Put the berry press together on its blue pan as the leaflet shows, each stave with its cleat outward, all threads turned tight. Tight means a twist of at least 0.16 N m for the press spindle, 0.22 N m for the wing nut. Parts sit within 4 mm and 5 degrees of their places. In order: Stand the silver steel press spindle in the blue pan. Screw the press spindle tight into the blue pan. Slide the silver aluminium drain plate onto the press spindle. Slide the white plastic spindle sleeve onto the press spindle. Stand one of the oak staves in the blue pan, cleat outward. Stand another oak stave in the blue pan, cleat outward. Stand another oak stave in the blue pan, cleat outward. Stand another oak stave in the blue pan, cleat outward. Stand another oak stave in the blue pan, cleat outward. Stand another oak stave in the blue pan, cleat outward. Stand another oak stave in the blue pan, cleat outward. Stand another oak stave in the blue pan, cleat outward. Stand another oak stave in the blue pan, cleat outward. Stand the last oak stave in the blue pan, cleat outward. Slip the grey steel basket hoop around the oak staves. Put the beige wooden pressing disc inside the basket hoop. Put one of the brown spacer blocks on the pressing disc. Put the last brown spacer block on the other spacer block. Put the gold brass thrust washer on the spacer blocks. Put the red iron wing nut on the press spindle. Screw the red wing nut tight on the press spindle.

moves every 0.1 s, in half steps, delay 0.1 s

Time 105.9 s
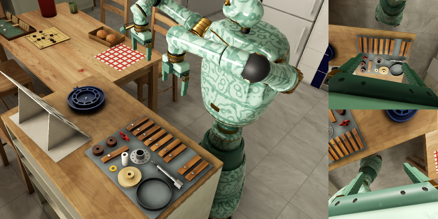C542 R479685558500600501440499580110e494640629 L515677484500600500560499420110e575623443

hold
B501497501
B503491502
R499500503 B505481504
L497500503 B508471507
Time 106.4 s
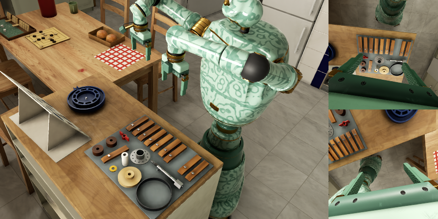C542 R478685559499600501440499580110e492640629 L514677485500600500560500420110e573623444

B511462509
B514456510
B516449512
B517444514
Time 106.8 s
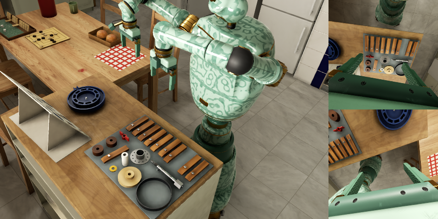C542 R463685566500600501438499578110e478640636 L502677493500600500563500422110e564623453

B518441514
B519437514
B518438514
B518439514
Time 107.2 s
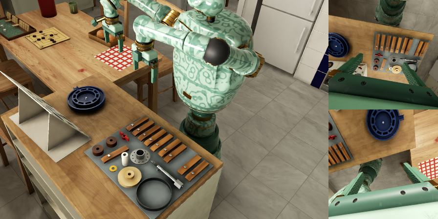C542 R441685576500600501434499575110e454640646 L482677505500600500566500425110e547623466

B517443513
B516448513
B514454511
B511462509
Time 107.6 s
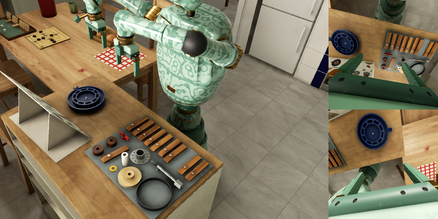C542 R420685584500600501431499573110e430640655 L464677515501600500569499427110e530623479

R504498498 B508471507
B506480505
B503490502
hold
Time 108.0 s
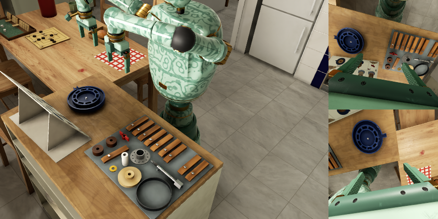C542 R410685588500600500430500572110e417640659 L456677519501600500570499428110e520623485

hold
hold
hold
L498500501
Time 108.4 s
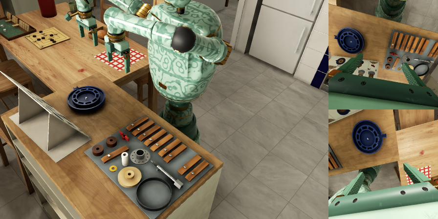C542 R410685588500600501430499572110e416640659 L456677519500600500570500428110e520623486

hold
hold
hold
hold
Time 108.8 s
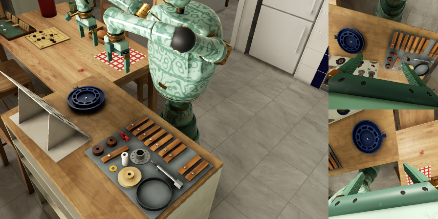C542 R410685588500600501430499572110e416640659 L456677519500600500570499428110e520623486

L511512484500492500495
L525524467500482500486
L537540446500474500500
L546550431500466500490
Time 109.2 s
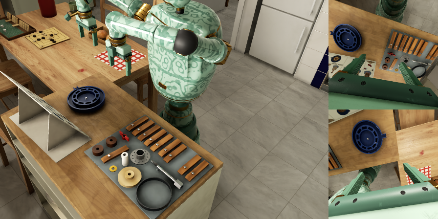C542 R410685588500600501430499572110e416640659 L459680515500600500576500434096e522625482

L553560422500460500500
L554560419500460500491
L555560421500460500500
L555558421500460500490
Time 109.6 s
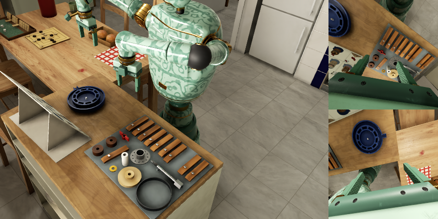C542 R410685588500600501430499572110e416640659 L469693498500600500591500458077e534632471

L555560421500460500500
L553560422500460500492
L553558422499460498500
L555560421499460498493
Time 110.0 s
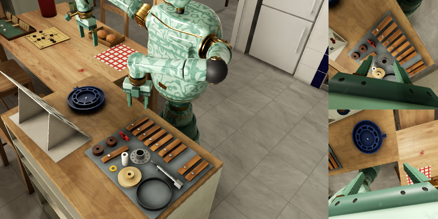C542 R410685588500600501430499572110e416640659 L481705482500600501599500486059e548640463

L554560419498460501500
L555560421498460501494
L555558421500460500500
L553558422500460500494
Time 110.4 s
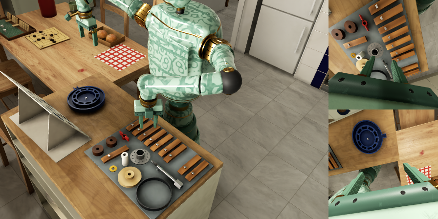C542 R410685588500600501430499572110e416640659 L492718466500600500599500515046e561648459

L553560422500460500500
L553560422497460499495
L554560419497460499500
L553558422498460501494
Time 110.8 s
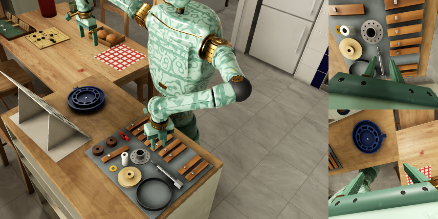C542 R410685588500600501430499572110e416640659 L503731449500600500590500543035e571656458

L553558422500460500500
L549556428500464500500
L539544441498470501500
L528530459498478501500
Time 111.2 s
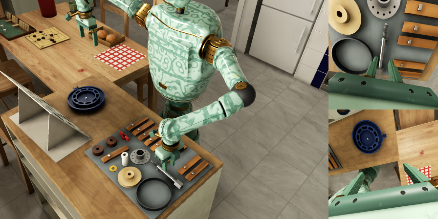C542 R410685588500600501430499572110e416640659 L514743434500600501576499565029e576662458

L513514479
L504504494498498501497
hold
hold
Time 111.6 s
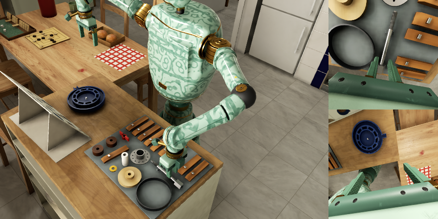C542 R410685588500600501430499572110e416640659 L516746430500600500571500571026e578664458

hold
hold
L499512503
L497526503502500499500
L497534503
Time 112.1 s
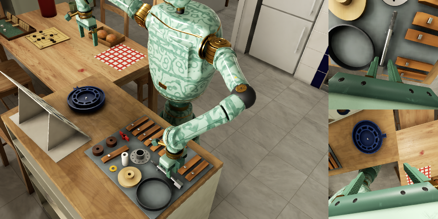C542 R410685588500600501430499572110e416640659 L516748430500600500571500571026e577665458

L496532502
L500528500
L501522502
L501512502
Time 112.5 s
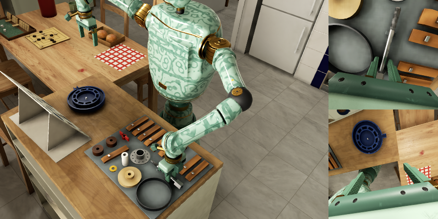C542 R410685588500600501430499572110e416640659 L516754430500600501571499571026e575668458

hold
L500500500
L500500500500500500474
hold
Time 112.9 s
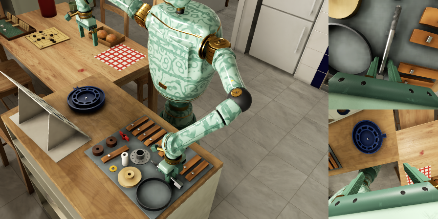C542 R410685588500600501430499572110e416640659 L516755430500600501571499571025e575669458

hold
hold
R502500499500500500496 L501496502
R505500491497502499500 L499480503
R508502483497502497492 L494464511501500502500
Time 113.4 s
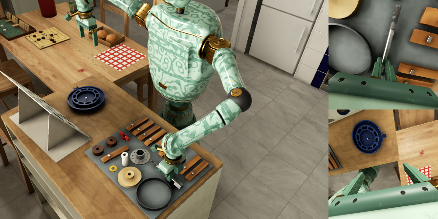C542 R410685588500600501430499572106e416640659 L516755430500600501571499570011e575669458

R512504473494504496500 L477462541510504507500
R519508463494506496489 L462468572518506512500
R523510453491510495500 L451474592523508516500
R526510445489510494490 L447478598525508517500e500500500
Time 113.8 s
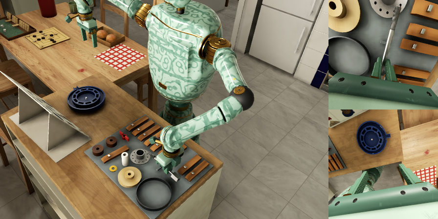C542 R413686582502600497432503574087e415638656 L511749438496600507573498569011e576667458

R527510442488510492500 L446478601526508519500e493502499
R528510439488510492490 L444476601526508519500
R528510439488510492500 L447478602525508517500
R528510439486510493491 L447478602527508516500
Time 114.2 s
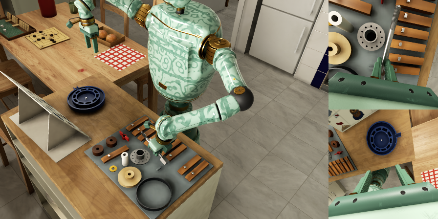C542 R418688572506599491438511577067e413635649 L501745456486596522576497565011e576667458

R528510439485510491500 L443476598528508518500
R528512439485510491492 L437474596526508519500
R528510439488510492500 L432474589526508519500
R527510438488512492493 L425474588526510519500
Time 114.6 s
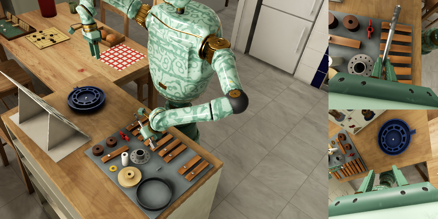C542 R424691559511598482444521580050e411634641 L490741476476588540580495559011e571671458

R525510438486512493500 L419474580526508519500
R528510439486510493494 L413474576526508519500e435528507
R527510442488510492500 L414474571526508519500
R527510442488510492495 L413474569526508519500
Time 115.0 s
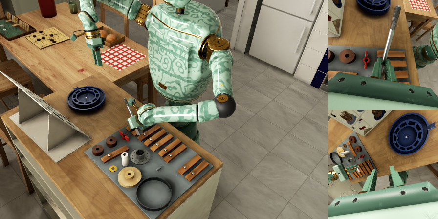C542 R430693545515595472453532582037e409634632 L472735495468574559585495553011e559677458

R523508448489510494500 L414472567526506519500
R518506457489508496500 L412472568526506519500
R513502470491506495500 L414474567523508518500
R511502480 L421476564523508516500
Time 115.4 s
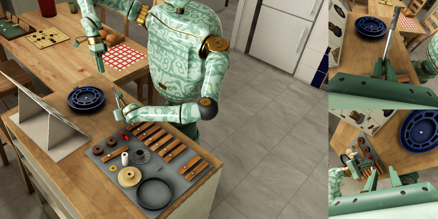C542 R434695535517592465459539583032e408634624 L456731507464559572588496547011e545685463

L437480550519504513500
R503500497 L456484535514502511500
L478490519
hold
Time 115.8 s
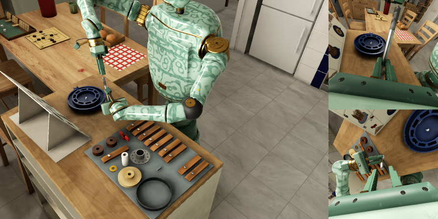C542 R436696531518591462461542582032e408635622 L440726519462543582591499542011e533691470

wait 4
R501498502
hold
R503498501
hold
hold
R502512495497500499494
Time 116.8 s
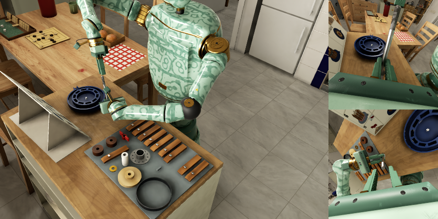C542 R436696531518591462461542582032e408635622 L439726520462543582591500542011e532691470

R501528488497500499492
R503538483
R505540482
R508538483
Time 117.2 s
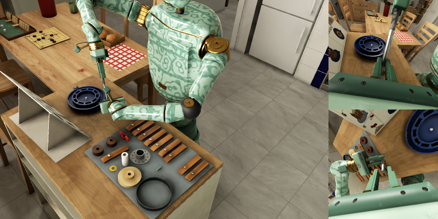C542 R436701529519590461462543582024e407637619 L439726520462543582591500542011e532691470

R508530488
R504516494
R502506499
hold
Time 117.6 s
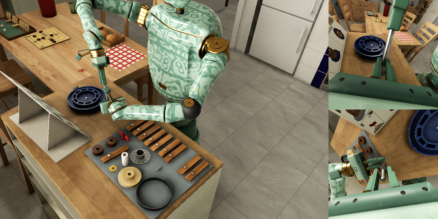C542 R437707526519590461462543582024e407640615 L439726520462543582591500542011e532691470

R503498501500500500476
hold
hold
hold
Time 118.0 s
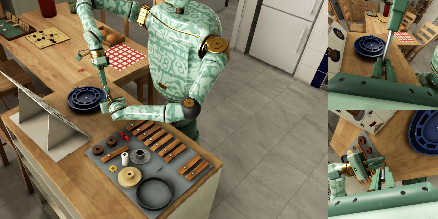C542 R438707526519590461462543582011e407640615 L439726520462542582591500542011e532691470

L501500502500500500513
hold
hold
hold
R501498502 L503498497
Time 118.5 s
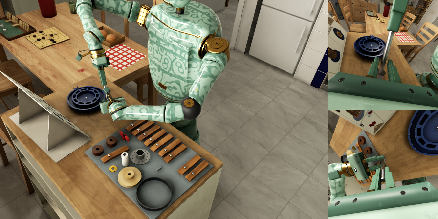C542 R438707526519590462462543582011e407640615 L439726520462542582591500542024e532691470

R497502508 L511490484
R490506517 L521484469497500499500
R480504529503500501500 L542484457489500494500
R468500536508500503500 L561488451478500490500
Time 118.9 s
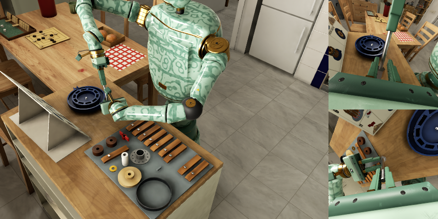C542 R437708528519590462462543582011e406640617 L441724517462543582591500543024e534690469

R457494541514500507500 L576490449470500487500
R448492545517500508500 L586492447467502484500e561432464
R444492547517500510500 L588494446466502482500e561430471
R441490548517500510500 L589492445464500483500
